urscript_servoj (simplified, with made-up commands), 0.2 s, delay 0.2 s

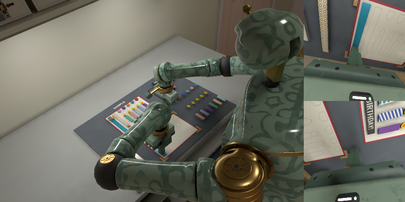R joints 60 31 -57 97 104 -129 23, 499 -174 18, 0 0 -100, 97 -26 0, 0. L joints 89 21 -100 109 105 -96 104, 404 41 23, 0 -1 -100, -26 -96 1, 0. Torso joints 285. Base. Camera 35 591 893, 43 -60 -67, -85 -51 -8
right: servoj([1.0530, 0.5459, -0.9910, 1.6885, 1.8156, -2.2442, 0.4057])
right: rq_move(255)
left: servoj([1.5552, 0.3627, -1.7401, 1.8961, 1.8397, -1.6796, 1.8104])
left: rq_move(255)
set_torso([0.285])
set_base([0.000, 0.000, 0.0000])

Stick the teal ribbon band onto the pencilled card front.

right: servoj([1.0464, 0.5409, -0.9916, 1.6782, 1.8056, -2.2395, 0.3971])
left: servoj([1.5772, 0.3711, -1.7148, 1.9080, 1.8881, -1.7133, 1.8182])
set_base([0.000, 0.000, -0.0001])
